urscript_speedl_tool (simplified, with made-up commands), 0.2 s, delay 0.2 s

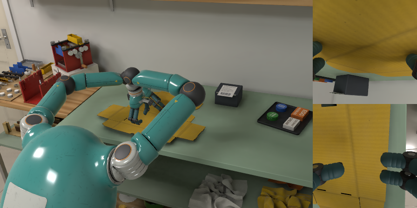R -122 844 1356, 8 99 15, -49 17 -85, 40, tips 0 -32 130, 12 25 129, -12 25 129. L -38 921 1617, 67 74 10, -20 6 98, 106, tips 0 62 145, 12 -61 146, -12 -61 147. Base. Camera 942, -3 49 87, 100 7 0

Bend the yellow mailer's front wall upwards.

right: speedl(in_tool([0.001, 0.006, -0.004, 0.04, 0.00, 0.00]), a=5)
right: rq_move(163)
right: set_thumb([0.000, 0.000, 0.000])
right: set_index([0.000, 0.000, 0.000])
right: set_middle([0.000, 0.000, 0.000])
left: speedl(in_tool([0.000, 0.000, 0.000, 0.00, 0.00, 0.00]), a=5)
left: rq_move(47)
left: set_thumb([0.000, 0.000, 0.000])
left: set_index([0.000, 0.000, 0.000])
left: set_middle([0.000, 0.000, 0.000])
set_base([0.000, 0.000, 0.00])
